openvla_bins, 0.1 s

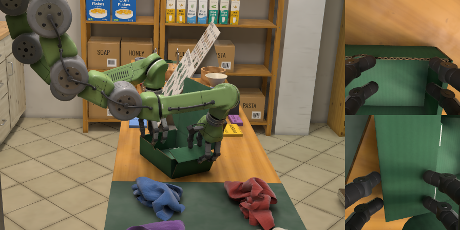R 92 122 1703, -26 70 66, -43 -70 57, 49, tips 18 -33 147, 18 32 147, -18 33 147, -18 -33 146. L -70 77 1811, -3 94 33, -50 -30 81, 63, tips 18 39 147, 18 -40 147, -18 -39 146, -18 39 147. Base. Camera 1592, 3 -94 -33

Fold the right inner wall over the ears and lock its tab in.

126 127 131 130 128 128 94 128 128 129 128 127 128 128 127 128 128 128 128 128 128 128 128 128 128 125 128 128 128 128 128 128 128 128 128 128 128 128 128 128 128
